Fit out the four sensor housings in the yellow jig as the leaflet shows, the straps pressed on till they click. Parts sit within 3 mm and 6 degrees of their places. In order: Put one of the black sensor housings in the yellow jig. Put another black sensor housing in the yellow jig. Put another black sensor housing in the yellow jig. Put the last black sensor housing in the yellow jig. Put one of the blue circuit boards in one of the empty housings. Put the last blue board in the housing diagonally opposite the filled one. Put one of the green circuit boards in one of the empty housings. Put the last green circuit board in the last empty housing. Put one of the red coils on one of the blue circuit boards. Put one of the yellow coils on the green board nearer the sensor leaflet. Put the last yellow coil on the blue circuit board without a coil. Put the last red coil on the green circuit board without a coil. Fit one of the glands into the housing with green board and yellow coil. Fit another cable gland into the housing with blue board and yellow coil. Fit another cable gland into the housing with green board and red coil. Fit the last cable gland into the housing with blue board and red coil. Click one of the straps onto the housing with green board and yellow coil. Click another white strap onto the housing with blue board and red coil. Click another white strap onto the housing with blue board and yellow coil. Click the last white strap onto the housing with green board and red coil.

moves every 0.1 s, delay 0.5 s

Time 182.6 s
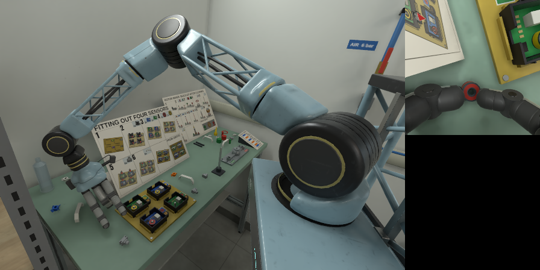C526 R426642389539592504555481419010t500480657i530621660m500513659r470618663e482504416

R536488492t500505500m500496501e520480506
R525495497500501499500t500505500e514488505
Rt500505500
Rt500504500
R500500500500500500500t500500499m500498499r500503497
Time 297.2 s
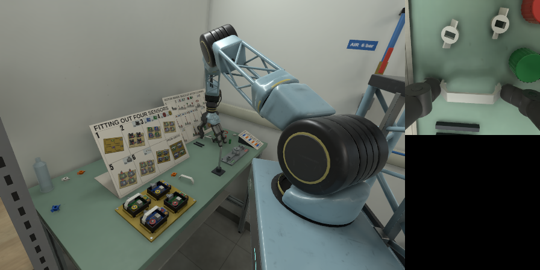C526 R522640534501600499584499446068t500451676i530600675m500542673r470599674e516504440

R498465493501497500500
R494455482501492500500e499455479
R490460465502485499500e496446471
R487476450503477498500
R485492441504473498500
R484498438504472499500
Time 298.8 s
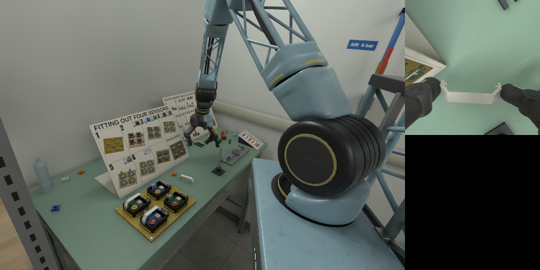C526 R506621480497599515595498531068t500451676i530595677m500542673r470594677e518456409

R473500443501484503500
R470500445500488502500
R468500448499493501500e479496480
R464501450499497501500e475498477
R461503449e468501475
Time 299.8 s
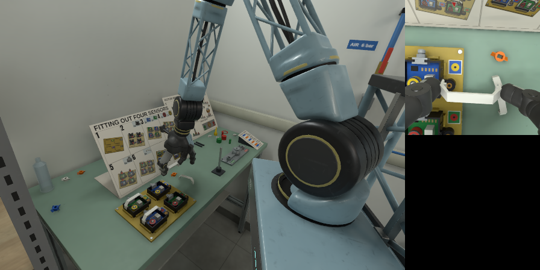C526 R478621422481597516560499580068t500451676i530595677m500542673r470594677e519443392

hold
R500499500
hold
R500501502499500500500
R501500504498500501500
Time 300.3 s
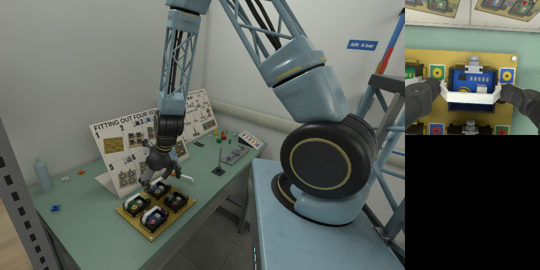C526 R466630408481597516559498581068t500451676i530595677m500542673r470594677e503450387

R501501505497500501500
R501502503
R500503500
R500503499
R501503499
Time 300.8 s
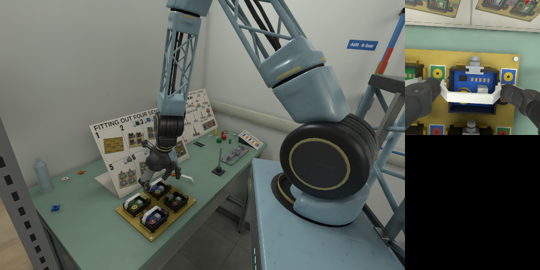C526 R466630409481597515559499581068t500451676i530595677m500542673r470594677e503450389

R503502498
R503502498500500499500
R501502499499500498500
R499502500497500495500
R498502502495500492500
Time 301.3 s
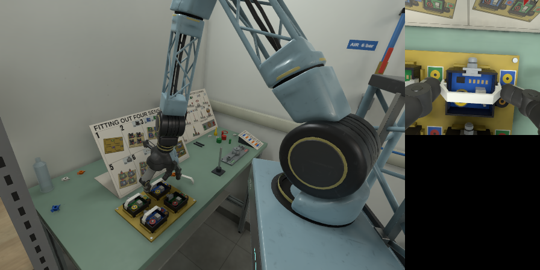C526 R466632410480597513559501581068t500451676i530595677m500542673r470594677e505452393

R497501501493500491500
R497501502493500490500
R498501502494500490500
R498501501496500492500
hold
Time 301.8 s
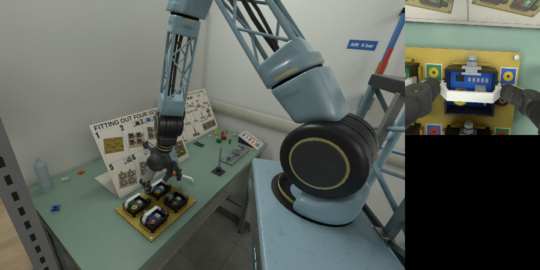C526 R467633409485598510559501581068t500451676i530595677m500542673r470594677e502452391

R500500501
hold
hold
R500502500
R500505500
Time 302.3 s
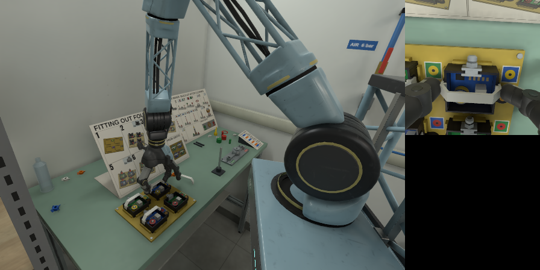C526 R466633410499600499559501581068t500451675i530595677m500542673r470594677e489455379

R500505500
hold
hold
R500503500
R500505500t500518498i500505497m500478496r500505497
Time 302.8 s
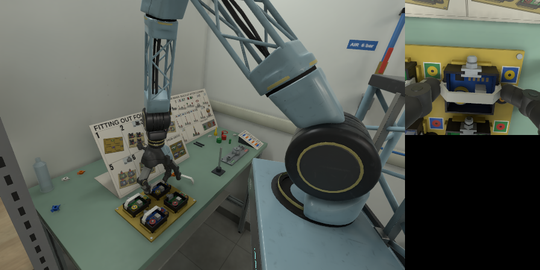C526 R466634410500600499559501581068t500451675i530595677m500542672r470594677e488456378

R500508500t500530493i500506497m500462488r500507497
R500510500t500538489i500503498m500452481r500504498
R500511501i500499500r500499500
Rt500537490i500497502m500452480r500496502
Ri500497502
R500508500r500498501
hold
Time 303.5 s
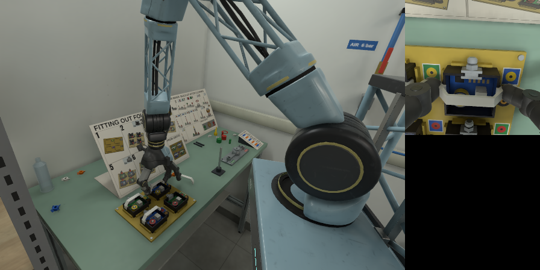C526 R466635410499600499559501581066t500453675i530598675m500542672r470598675e487457379

R500507500
R500504500
R500501500
R500498500
R500496500
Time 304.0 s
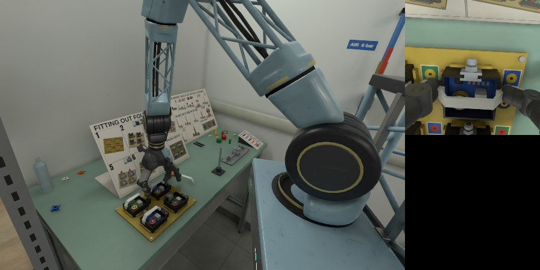C526 R466636410499600499559502581065t500452675i530596676m500541670r470596676e487457380

R500496500
hold
hold
hold
R500502500t500533492i500498501m500459485r500498501
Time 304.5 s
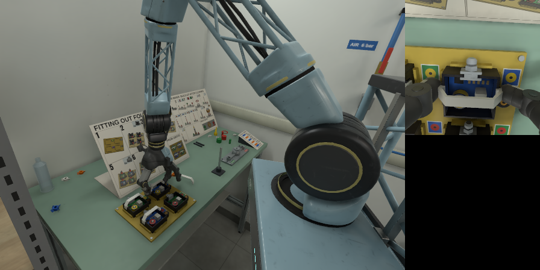C526 R466636410499600499559501581065t500452675i530596676m500541671r470595676e487457380

R500504500t500527495i500497501m500466490r500497501
R500504500t500521497m500473494
Rt500516498m500479495
Rt500514499m500482497r500501500
Rt500513499i500501499m500484497
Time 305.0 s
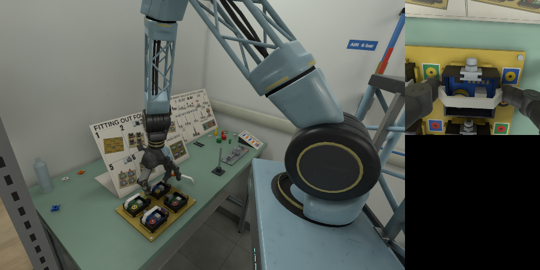C526 R466635410500600499559501581065t500452675i530596676m500541671r470595676e487456379

Rt500508499i500500499m500490499r500500501
Rt500508499m500491499r500499500
Rt500504500i500500501m500496500r500499500
Rt500500501i500500501m500499500r500500499
Rt500499500m500500501
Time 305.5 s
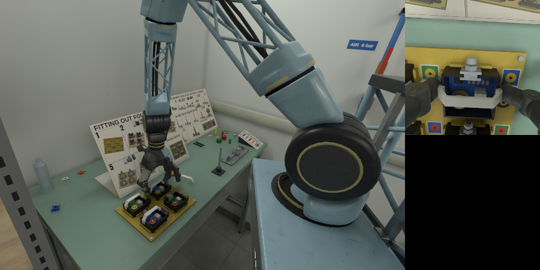C526 R466636410500600499559501581067t500451676i530592677m500541671r470593677e487457379

Rm500499501r500501500
R500500500t500494500i500508496m500499500r500509496
Rt500487500i500531481m500495499r500530481
Rt500491500i500524485m500491498r500523486
Rt500497500i500508495m500488497r500508496
Ri500498501m500493500r500498502
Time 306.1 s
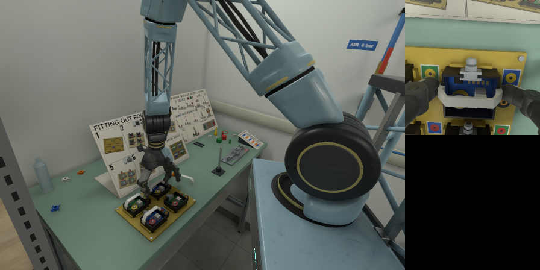C526 R466636410500600499559501581071t500449676i530593677m500543672r470593677e487457379

Ri500503498m500505504r500502499
Ri500510493m500515506r500509493
Ri500510492m500516505r500510492
Rm500512503
Rm500505501
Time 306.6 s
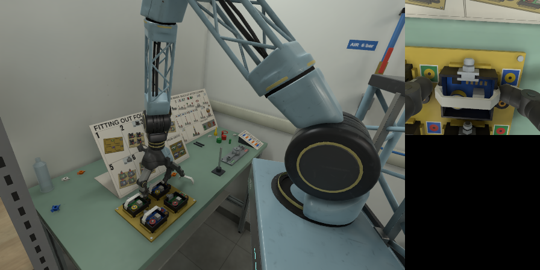C526 R466636410500600499559501581076t500440676i530615665m500539671r470615664e487457379

hold
R500498500
R500492500e501492502
R500483500e500483502
R500476500e500477501
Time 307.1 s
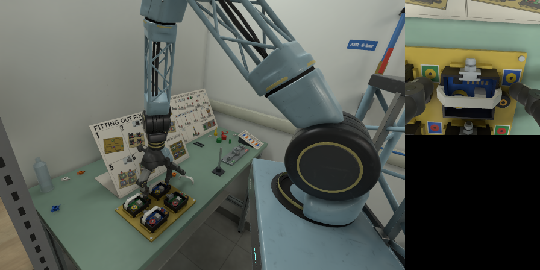C526 R466636410500600499559501581091t500441676i530624657m500556678r470624658e487457379

R500473499e501474498
R500472500e502474497
R500476500e501477499
R500478500e500479500
R500479500e499479500
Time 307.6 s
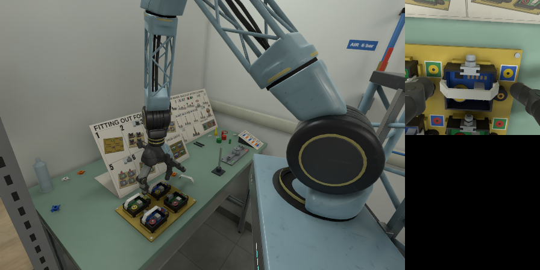C526 R466631410499600499559501581092t500441676i530624657m500556678r470624657e487453379

R500478500e499479500
R501478500e500479500
R500481500e499481502
R500487500e497485505
hold
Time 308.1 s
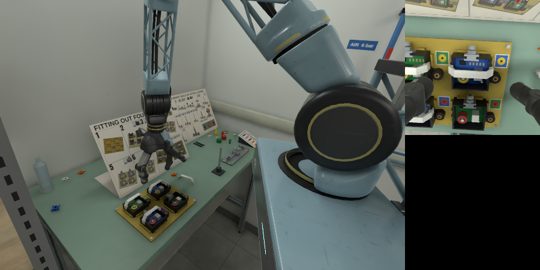C526 R466618410499600499559501581092t500441676i530624657m500556678r470624657e488440379

R500499500
hold
hold
hold
R502487502500503500500t500502500m500498500
